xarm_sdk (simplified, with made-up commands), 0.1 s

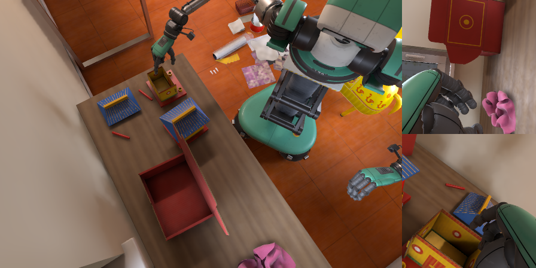R 376 -609 150, 21 9 -97, 92 -36 16, 53, tips 15 1 125, 15 95 126, 6 43 74, -10 40 66, -22 39 60. L 549 274 233, 71 1 -71, -25 94 -24, 21, tips 15 -29 124, 21 -65 126, 4 -65 125, -13 -65 122, -28 -67 109. Base. Camera 901 -145 1135, -30 -16 -94, -47 88 0
right.set_servo_cartesian([375.6, -608.7, 150.0, 170.6, -8.8, 70.4])
right.set_gripper_position(469)
right.move_thumb(15.3, 1.4, 124.5)
right.move_index(15.2, 95.3, 125.5)
right.move_middle(6.1, 43.5, 74.2)
right.move_ring(-10.1, 40.0, 66.1)
right.move_little(-21.6, 38.9, 59.7)
left.set_servo_cartesian([548.6, 274.4, 233.0, -161.6, 41.8, -152.8])
left.set_gripper_position(188)
left.move_thumb(15.1, -28.5, 124.4)
left.move_index(20.8, -65.0, 125.6)
left.move_middle(4.4, -64.7, 125.4)
left.move_ring(-12.7, -65.0, 121.5)
left.move_little(-28.1, -67.2, 109.3)
base.move(0.0, 0.0, 0.0)

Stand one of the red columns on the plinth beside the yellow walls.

right.set_servo_cartesian([394.1, -628.7, 151.6, 172.0, -9.2, 71.6])
right.set_gripper_position(338)
right.move_thumb(15.4, 12.4, 110.5)
right.move_index(15.2, 84.3, 115.5)
right.move_middle(6.2, 44.0, 73.8)
right.move_ring(-11.0, 40.2, 66.7)
right.move_little(-21.5, 38.9, 59.2)
left.set_servo_cartesian([548.9, 274.3, 232.9, -161.6, 41.8, -152.7])
left.set_gripper_position(183)
left.move_thumb(15.2, -28.2, 124.4)
left.move_ring(-12.7, -64.5, 121.6)
left.move_little(-28.1, -67.4, 109.3)
